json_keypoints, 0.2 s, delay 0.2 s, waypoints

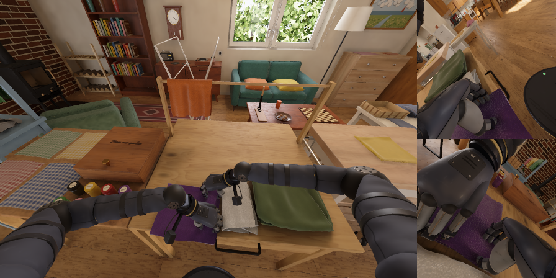R 441 -17 820, 1 3 -100, 16 99 3, 38, tips 15 20 125, 21 73 125, 4 73 126, -12 74 122, -27 76 109. L 311 3 819, 0 -3 -100, 16 99 -3, 38, tips 15 -20 125, 21 -73 125, 4 -73 125, -13 -74 122, -28 -76 109. Base. Head 0 41. Camera 132 0 1438, 75 0 -66, 0 -100 0
{"right": {"points": [439.2, -21.0, 939.7, 435.9, -46.0, 818.8, 445.2, 11.1, 820.6], "thumb": [14.8, 20.0, 124.5], "index": [21.0, 73.1, 125.5], "middle": [4.1, 72.7, 125.5], "ring": [-12.5, 73.9, 121.7], "little": [-27.4, 76.2, 108.9]}, "left": {"points": [310.8, 6.1, 939.4, 315.5, 31.2, 818.7, 306.2, -25.8, 820.3], "thumb": [14.9, -19.8, 124.5], "index": [20.8, -72.6, 125.1], "middle": [4.1, -72.5, 124.9], "ring": [-12.8, -73.7, 121.5], "little": [-27.7, -76.0, 109.0]}, "base": [0.0, 0.0, 0.000], "head": [0.000, 0.722]}

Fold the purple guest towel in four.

{"right": {"points": [440.5, -21.3, 934.7, 436.6, -40.4, 814.1, 444.6, 4.0, 815.3], "thumb": [14.8, 26.8, 124.6], "index": [21.0, 65.6, 125.5], "middle": [4.1, 65.5, 125.6], "ring": [-12.5, 66.6, 121.6], "little": [-27.4, 68.7, 108.9]}, "left": {"points": [312.0, 7.1, 935.7, 315.1, 26.5, 815.1, 307.7, -19.2, 816.4], "thumb": [14.8, -26.4, 124.6], "index": [20.8, -66.3, 125.6], "middle": [4.0, -66.0, 125.4], "ring": [-12.8, -66.9, 121.5], "little": [-27.7, -68.5, 109.0]}, "base": [-0.1, 0.0, -0.001]}
